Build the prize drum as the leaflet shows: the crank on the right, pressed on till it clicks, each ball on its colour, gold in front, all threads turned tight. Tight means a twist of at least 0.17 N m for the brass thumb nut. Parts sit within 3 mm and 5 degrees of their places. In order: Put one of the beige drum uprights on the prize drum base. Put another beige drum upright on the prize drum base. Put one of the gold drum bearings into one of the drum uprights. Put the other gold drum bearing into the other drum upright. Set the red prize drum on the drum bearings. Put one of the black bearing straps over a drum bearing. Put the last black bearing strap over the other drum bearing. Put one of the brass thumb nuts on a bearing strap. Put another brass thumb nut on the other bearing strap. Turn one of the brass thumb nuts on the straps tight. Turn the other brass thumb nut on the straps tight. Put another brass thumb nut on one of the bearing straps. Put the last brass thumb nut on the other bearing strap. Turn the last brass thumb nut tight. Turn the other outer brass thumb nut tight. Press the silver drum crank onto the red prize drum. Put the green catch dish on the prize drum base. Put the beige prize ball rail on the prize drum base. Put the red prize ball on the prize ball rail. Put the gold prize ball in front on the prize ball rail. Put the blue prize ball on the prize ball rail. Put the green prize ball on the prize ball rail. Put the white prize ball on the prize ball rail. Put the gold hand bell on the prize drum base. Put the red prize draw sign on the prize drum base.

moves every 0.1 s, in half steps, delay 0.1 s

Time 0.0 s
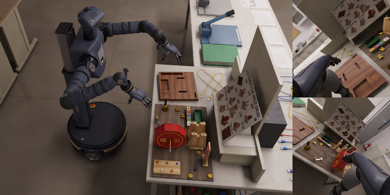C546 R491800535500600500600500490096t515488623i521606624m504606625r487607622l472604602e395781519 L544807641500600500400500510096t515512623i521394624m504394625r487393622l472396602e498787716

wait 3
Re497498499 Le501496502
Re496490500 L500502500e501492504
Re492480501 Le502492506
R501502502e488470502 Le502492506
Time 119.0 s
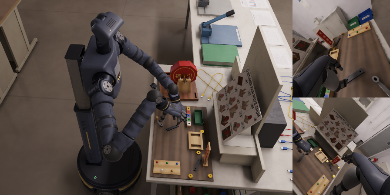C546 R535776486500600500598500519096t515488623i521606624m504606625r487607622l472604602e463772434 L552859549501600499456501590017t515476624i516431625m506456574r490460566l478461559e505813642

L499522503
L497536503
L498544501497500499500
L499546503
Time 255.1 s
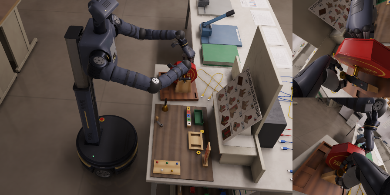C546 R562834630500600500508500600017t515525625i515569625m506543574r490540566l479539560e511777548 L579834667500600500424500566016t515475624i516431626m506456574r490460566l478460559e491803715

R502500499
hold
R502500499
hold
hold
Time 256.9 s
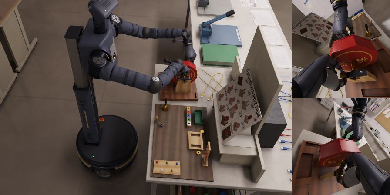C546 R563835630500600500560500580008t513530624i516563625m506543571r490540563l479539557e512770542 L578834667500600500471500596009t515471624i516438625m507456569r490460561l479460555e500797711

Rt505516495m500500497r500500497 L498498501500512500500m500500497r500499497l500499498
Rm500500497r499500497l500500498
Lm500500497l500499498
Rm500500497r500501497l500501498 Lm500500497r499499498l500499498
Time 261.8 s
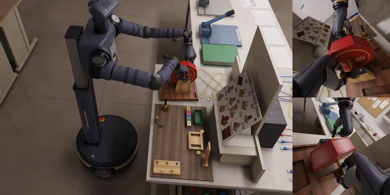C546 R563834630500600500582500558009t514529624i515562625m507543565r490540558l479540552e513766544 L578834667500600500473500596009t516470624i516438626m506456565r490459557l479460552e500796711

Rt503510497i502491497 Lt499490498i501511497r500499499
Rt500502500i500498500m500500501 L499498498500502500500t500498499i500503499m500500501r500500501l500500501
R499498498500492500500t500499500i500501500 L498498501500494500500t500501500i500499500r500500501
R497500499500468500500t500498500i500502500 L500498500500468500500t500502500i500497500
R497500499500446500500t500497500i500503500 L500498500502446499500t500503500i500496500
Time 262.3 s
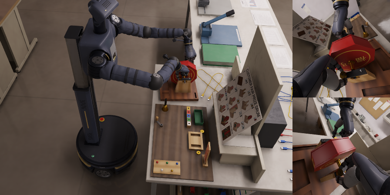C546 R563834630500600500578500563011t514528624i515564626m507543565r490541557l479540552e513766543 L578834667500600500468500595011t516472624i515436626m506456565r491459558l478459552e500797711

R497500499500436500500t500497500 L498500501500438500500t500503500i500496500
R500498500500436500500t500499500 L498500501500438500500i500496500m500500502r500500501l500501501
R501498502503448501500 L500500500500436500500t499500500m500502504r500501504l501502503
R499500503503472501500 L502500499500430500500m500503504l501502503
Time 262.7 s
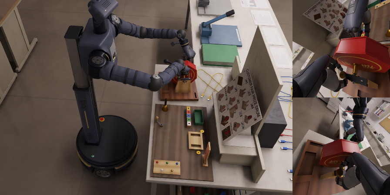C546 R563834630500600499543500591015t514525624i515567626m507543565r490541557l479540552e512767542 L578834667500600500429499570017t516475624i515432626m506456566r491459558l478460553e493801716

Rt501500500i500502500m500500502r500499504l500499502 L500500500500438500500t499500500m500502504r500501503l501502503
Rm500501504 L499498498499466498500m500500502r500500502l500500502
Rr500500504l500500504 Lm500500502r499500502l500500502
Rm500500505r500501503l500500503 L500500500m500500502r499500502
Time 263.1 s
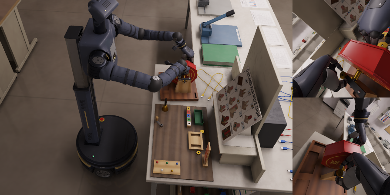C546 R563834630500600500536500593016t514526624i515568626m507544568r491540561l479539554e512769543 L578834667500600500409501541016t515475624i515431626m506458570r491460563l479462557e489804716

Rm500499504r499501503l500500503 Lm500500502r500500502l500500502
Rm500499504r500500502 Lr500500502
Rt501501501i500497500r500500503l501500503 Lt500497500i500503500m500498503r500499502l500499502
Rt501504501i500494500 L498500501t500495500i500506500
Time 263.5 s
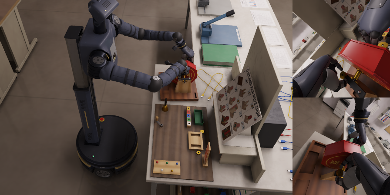C546 R563834630500600500536500593015t514525624i515569626m507543573r490540564l478539557e512769543 L578834667500600500409500542016t515475624i515431626m507458572r490460565l479462559e489804716

R502500499m499501501 Li500506500
Rt500506500i500494500 L498500501501502502500t500496500i500506500
Rt500504499i500496499 Lt500500499i500503500
R500500500499502498500t500510497i501491497m500500498r500500498l500500499 Lt500495499i501508498m500500499r500500499l500500499
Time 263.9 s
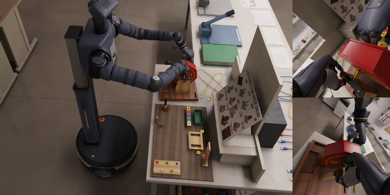C546 R563834630500600500536500593011t515528625i515564626m506544574r490541566l479539559e512770543 L578834668500600500409500542010t515471625i515435626m507457574r490460566l479461560e489804716

R500500500499504498500t501515495i502485495m500500497r500500497l500500497 L500500500500502500500t501489497i502513496m500500497r500500497l501500497
R501500497500522500500t501517495i503484495m500500497 L500500500500522500500t501484496i502517494
R501498497500546500500t501517495m500500497r500500497l501500497 L500500500500546500500m500500497r500500497l501500497
R501498497500558500500t501515496i502486496m500500497r500500497e502480495 L500500500500560500500t500484495i503517494m500500497r500500497l501500497
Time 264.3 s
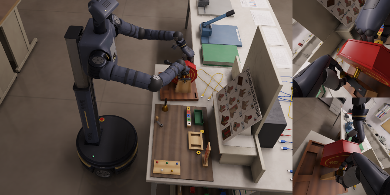C546 R563834630500600500547500588009t515529624i517562626m506544571r490541563l479539557e512768543 L578834667500600500415499553008t516470624i515437626m507456572r490460563l479461557e490803717

R499500498500562500500t502510497i500491497m500500497l500500498 L500500500500564500500m500500497
R501500497500564500500t504508498i499493498m500500497r500500497l500500498 L499500498498564501500m500500497r500500497l500500498
R502500499500564500500m500500497l500500498 L499500498498562501500m500500497r500500497l500500498
R501498502500544500500t506509498m500500497r499501497l500501498 L499500498499542498500
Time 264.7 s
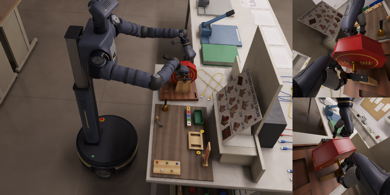C546 R563834630500600500582500558009t512529624i516562626m506544568r491540560l479540554e513766543 L578834667499600500449500586008t518470624i515437626m507456568r490460560l479461554e495799716

Rt507511497i501491497m500500497 Lt497485495m500500497r500499497l500499498
Rt507513497i501489497l500501499 L499498498500504500500
Rt507514496i501488496m500501498r500501498l500501499 Lm500500497
Rt506516496i502486496
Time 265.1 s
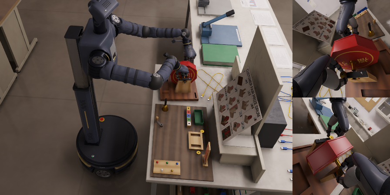C546 R563834630500600500589500546009t513529624i516562625m506544564r490541558l478541552e513767545 L578834667500600500460500592009t518470624i515437626m507456565r490459557l479460552e498797714

Rt505514496i502488496r500501499 Lt496487496i502514495m500499499r500499499l500499499
R498500501500502500500t502506499i500495499 Lt498494499i501506499
R497500499500500500500t500499500i499500500m500499501r500499501 Lt500501500i500499500m500500501r500501500l500500501
R497500499500476500500t500498500i499502500r500499501 L498500501500484500500t500502500i500498500r500501501l500501501
R497500499498444501500t501496500i500503500e498486484 L500500500500462500500t500503500i500497500
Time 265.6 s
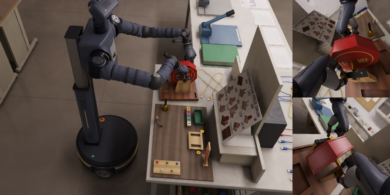C546 R563834630500600500589500546010t513529624i516563626m506545563r490542557l478541552e513767545 L578834667500600500460500592010t518471624i515436626m507455564r490459556l478459551e498797714

R497500499498432501500t500496500i500504500l500499501e500480489 L500500500500454500500t500503500i500496500e475518513
R499500498501434502500t500497500 L500500500500456500500
R502500499503436501500t500499500 L500500500500458500500t499501500i500497500m500500502r500500502l501500502
R502498499502436499500 L500498500500468500500t498500500m499500506r499499504l500500503
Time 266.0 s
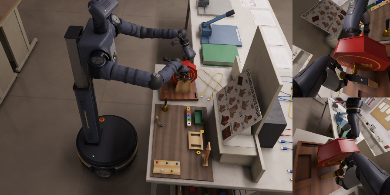C546 R562835630500600499559501581016t513525624i515568626m506544564r490541558l478541552e513764543 L578834667500600500434500575016t518475624i515432626m507456564r490459557l478460552e493800716

R500500500500434500500t501500500m500499505r500499504l500500502 Lm499501507r500500505l500501503
R500500500500436500500m500500506l500500503 Lt498500500m500500503l500500502
R498500501502458499500m500500503l501499503 Li500501500m500500502r500500502l500500502
R498500501t501500500m500500505r500500502l500500502 Lm500500502r500500502
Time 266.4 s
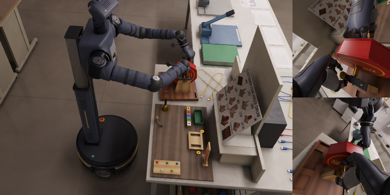C546 R563834630500600499515501599016t514524624i515569626m506543568r490540561l478540554e512772547 L578834667500600500424500565016t516475624i515430626m506457571r490459562l478460556e491801717

Rm500500505r500500502l500500502 Lm500501503l500500502
Rr500500502l500500502 Lm500500502r500500502
Rt501504500i500494499r500500504l501499503 Lt500496500i500506500m500499502r500500502l501501502
Rt500505500i500493499r500500503 L501500502t499495500i500507500l501501502
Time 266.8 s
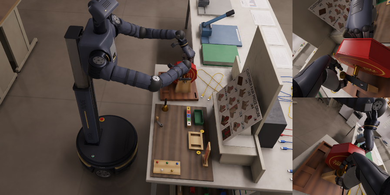C546 R563834630500600500508500600017t515524624i515569626m506543573r490540563l478540557e512773547 L578834667500600500424500565016t516475624i515431626m506457573r490459564l478460558e491801717

R501500502 Li500507500
Rt500504500i500498500 Lt500501500i501507500
R500500500500502500500t500503499i500497499 L498500501502502499500t501495499i501507498
Rt501509497i501491497m500500498r500501498l500500498 Lt501488497i502512496m500500497r500500497l500500498
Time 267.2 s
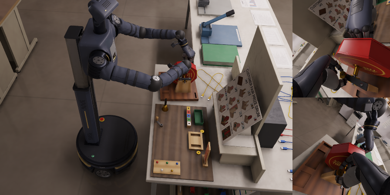C546 R563834630500600500508500600011t515528625i515564625m506543574r490540566l479539559e512773548 L578834667500600500424500565011t515473625i515437627m506456574r490459566l479461560e491801717

R500500500500506500500t501514496i502485495m500500497r500500497l501500497 L500500500500504500500t501482495i502516494l501500497
R500498500500526500500t501515496m500500497 L500500500500526500500m500500497
R501498497500548500500m500500497r500500497l501501497 L499500498500550500500i503517494m500500497r500500497l501499497
R501498497500560500500m500500497r500500497 L499498498500560500500m500500497
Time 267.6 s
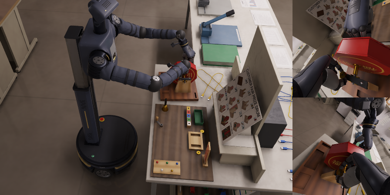C546 R563834630500600500523500597009t514529624i515562625m506544571r490540563l479539557e512771544 L578834668500600501435499576009t516471624i515438626m506456571r490459563l479461557e494800716

R501500497500564500500t504515496m500500497l500500498e503472484 L499498498500562500500m500500497r500500497l500500498
R501500497500566500500t505515496m500500497r500500497l500500498e502486493 L499500498500564500500t497484495m500500497r500500497l500500498
R499500498500560500500 L499498498500560500500
R502498499500538500500t507515496m500500497r500501497l500501498 L497498499500538500500t494485495m500500497r499499497l500499498
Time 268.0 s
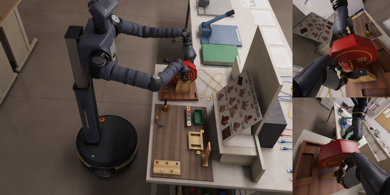C546 R563834630500600499560501580009t512529624i516562625m507544568r490540560l479540554e512767542 L578834667500600501471500596008t520470624i515438626m507456568r491459560l479461554e500796712

L498498501500514500500
Rt509515496m500500497l500501498 L498498501i503518494m500500497l500499498
Rm500501498r499501498
R500500500 L502500499500500500500t498488497i502514496m500499498r500499499l500499499
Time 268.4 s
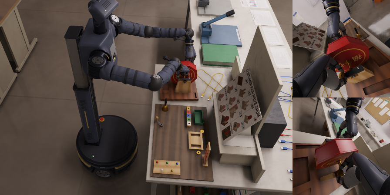C546 R563834630500600500572500569009t511529624i516562625m507544565r490541558l479541552e512767542 L578834667500600500487500599007t516469624i516440625m507456565r490459557l479460552e503794709

Lt499486496i502515495
Rt501510497i501492498r500501500 L503500501t500489497i502511496
R502500499500502500500t496502500i500498500r501500500 Lt500497499i500503499m500501500
R502500499500496500500t495497500i500502500 L503500501500494500500t500501500i500499500m500501501r500501500l500501500
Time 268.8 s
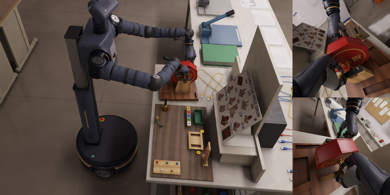C546 R563834630500600500572500569007t518530624i516561625m507545563r490542556l478541551e512767542 L578834667500600500487500599008t515470624i516440626m507455563r490458556l478459551e503794709

R500500500500472500500t496496500i500503500r500499500e502490499 L502500499500472500500t500502500i500498500
R500500500500448500500t497496500i500504500 L501500502500450500500t500503500i500497500
R500498500500438500500t498497500 L501502502500440500500t500504500i500495500r500500501l501500501
R498500501500438500500i500502500 L500500500500440500500t499504500i499494500m500501505r500501504l501501503
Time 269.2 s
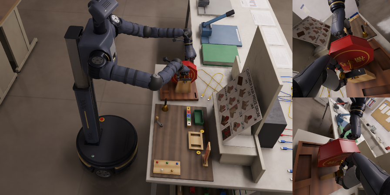C546 R563834630500600499557501582014t514526624i516564625m507545563r490541556l478541551e512766542 L578834667500600500468500595012t516473624i516436626m507456564r490459556l478459551e499797712

R498500501502444499500m500500501r500500501l500500501 L499500498500438500500m500501504
R500500500503466501500t501500500i500502500m500499505r500500503l500499503 L500500500500432500500t499500500m500501504r500501506l500501506
R500500500500488500500m500500506r500499503 L498500501500434500500i500500499m500502504
Ri500502500m500500506r500499506l501498506 L497500499500460500500r500500504
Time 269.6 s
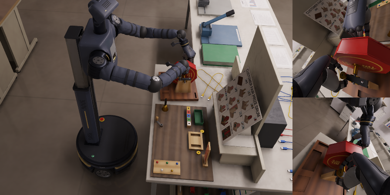C546 R563834630500600500523500597016t513524624i515566625m507544565r490541558l478541552e512772545 L579834667500600500427500568018t515476624i515430626m507457568r490460561l478461555e492801717

Rt501500500 L499500498i500501500m500500502l501500502
Rl500500503 L501500497500498500500m500499502r500500502
Rm500500502r500500502l500500502
Rr500500502
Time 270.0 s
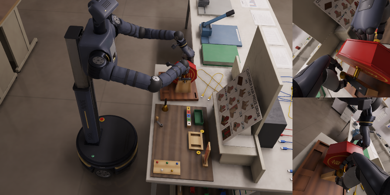C546 R563834630500600500522500598017t514524624i516568625m507544571r490540563l479539558e512772545 L579834667500600500416500554016t515475624i515431626m507458571r490460565l479461559e490802718

Rt500505500i499497500m500499503r500500502l500500502 L498500501t500495500i500506500m499499502
R502500499
Ri500497500 L501500502500502500500i500506500
R502500499t500499500i500496500 Lt500501500i500504500
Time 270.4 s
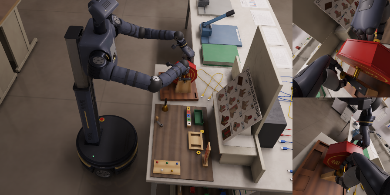C546 R563834630500600500522500598013t515527624i515567625m507543573r490540566l478539560e512772545 L578834667500600500416500554012t515473624i515435626m506457573r490460566l479461559e490802718

R502500499500502500500t500499500 Lt500494499i501507498
Ri500496500 Lt501487497i502512496m500500497r500500498l500500498
R500500500500506500500t501505499i501497499l501500499 L498500501500508500500t501482495i502516494r500500497
R497500499500528500500t501512497i502492497m500500498r500501498l501500497 L498500501500530500500m500500497l501500497
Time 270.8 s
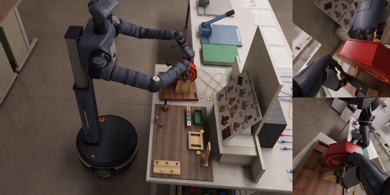C546 R563834630500600500523500597012t515527624i515564625m507543574r490540566l478539560e512772545 L579834667500600500416500554010t515473625i515437626m506457573r490460565l479461559e490802718

R497500499500552500500t501517495i502487495m500500497r500500497 L500500500500550500500t500483495i503516495m500500497r500500497
R497500499500562500500i502486496e501476485 L499500498500560500500m500500497r500500497l501499498
R498498501500564500500t503513497m500500497r500500497l501500497 L499500498500564500500m500500497l500500498
R500500500500564500500t506513497m500500497r500500497 L500500500500566500500t498484495m500500497r500500497l500500498
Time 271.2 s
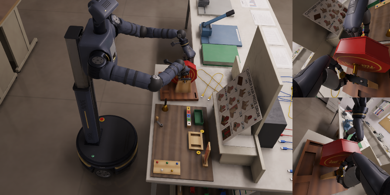C546 R563834630500600499553501585008t512531623i516563625m507543571r490540563l479539557e512767542 L578834667500600500438500578009t517471624i516438625m506457569r490460561l479461556e494799717

R503500501502558499500m500500497 L500500500498560501500
R502498499502536499500t510514496i501488496m500500497r500500497l500500498 L499498498498534501500t496488496i502514495m500500497r500499497l500499498
L499498498500512500500t495487496i502516495m500500497l500499498
Rm500500497r500501497l500500498 Lt495486496
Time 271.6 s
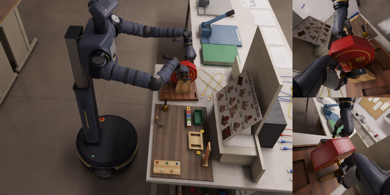C546 R563834630500600500581500559008t510530624i517562625m507543568r491540560l479539554e512767543 L578834667500600500473500596008t519470624i515437626m506456566r490460559l479460553e500795712

Li503516495m500499498r500499499l500499499
Rt507510498i500492498l500501499 Lt496490497i502512496m500499499
R500500500500502500500t502503499i500498499m500500501r500500501l500500501 Lt499497499i501504499m500500501
R500500500500496500500t500499500i500501500m500500502r500499501 L500500500500494500500t500501500i500499500r500501501l500501501
R497500499498470501500t500498500i500502500 L500500500500470500500t500502500i500498500
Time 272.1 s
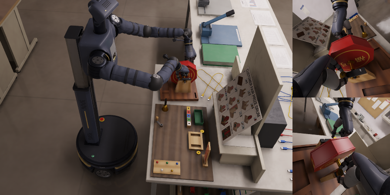C546 R563834630500600500581500558009t510529624i517563625m507543565r491541558l479540552e512767543 L578834667500600500474500597009t519471624i515437626m506456563r491459557l478459552e500795712

R497500499498444501500t501497500i500503500 L500500500500446500500t500503500i500497500
R500500500500436500500 L498500501500436500500t500503500i500496500
R500498500503438501500 L498500501500438500500t500503500
R498498501502448499500t502499500m500500502r500500502l500500502 L500500500500438500500t498501500i500497500m500501503r500500502l500500502
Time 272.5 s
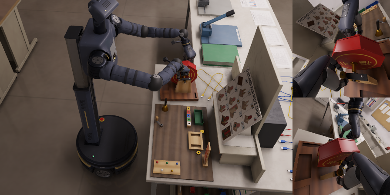C546 R563834630500600499557501582013t510526624i517566625m507543567r491540559l479539553e512767542 L578834667500600500443500582014t519474624i515434626m506456564r491460558l478460553e494798716

R498500501502470499500t503499500i499502500m500500505 L500500500500430500500t497500500m500501505l501502503
Rt503499501m499500506r499501504 L500500500500438500500t497500500m500500506r499499505l501501505
Rt503499501r499501504l500500502 L500498500500466500500t498500500m500500502r500500504
Lm500500502r500501503
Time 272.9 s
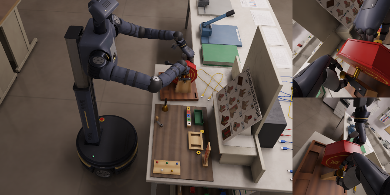C546 R563834630500600500535500594016t513525624i516568625m507543571r491540561l479539555e512770543 L578834668500600500411500546016t517475624i515431626m506457569r490460561l479461556e490802718

Rm500500502r500500502l500500502 Lt499500500m500500502r500500502l500500502
Rr500500502 Lr500500502
Rr500500502l500500502 Lt499500500m500500502
Rt500504500l501500502 Lt500498500i500504500m500499503r500500502
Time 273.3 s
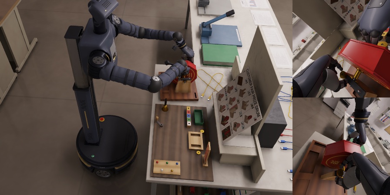C546 R563834630500600500535500594017t515524625i516568625m506543574r490540565l478539558e512770543 L578834668500600500409500542016t516475624i515431626m506457572r490460565l479461559e490802718

R502500499t500506500i499497501 L499500498t500496500i500506500
Rt500506500 Lt500496500i500506500
R502500499498502501500t500505500i499496500 Lt499496500i500506499
Rt500500499i501493500 L500500500500502500500t500496500i500502499
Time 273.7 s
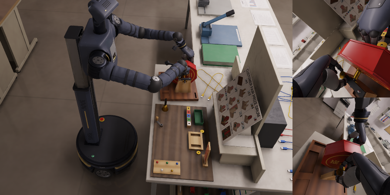C546 R563834630500600500536500593011t515529625i515566626m506543574r490540566l479539559e512770543 L578834667500600500409500542011t516472624i515435626m506456574r490460566l479461559e490802718

Ri501493500 Lt500496499i501507498r500500499
R501500502500502500500t500506498i501494498 L500500500500502500500t501490497i502512496m500500497r500500497l500499498
R500500500500522500500t501514497i501490496m500500497r500500497l500500498 L500500500500522500500t501485495i503517494l501500497
R497500499499546498500i501492497 L500500500500546500500m500500497r500500497l501500497
